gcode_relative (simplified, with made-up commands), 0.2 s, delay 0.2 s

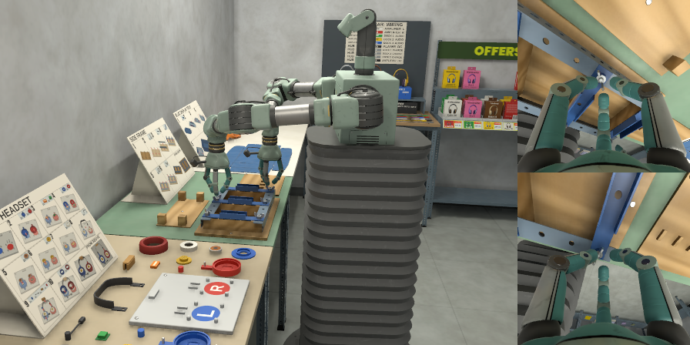R 338 -206 84, 0 0 -100, -28 -96 0, 22, tips 0 -19 147, 16 9 147, -17 9 147. L 526 -69 85, 0 0 -100, 87 -50 0, 22, tips 0 19 147, 16 -9 147, -16 -9 146. Base. Camera 276 1729 702, 5 -96 -29, -100 -6 1

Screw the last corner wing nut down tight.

T1 G91 G1 X0.4 Y4.6 Z-0.1 A0.4 B-0.4 C24.9 S22.0
T2 G91 G1 X1.3 Y-1.2 Z-0.9 A0.0 B0.0 C21.1 S21.5
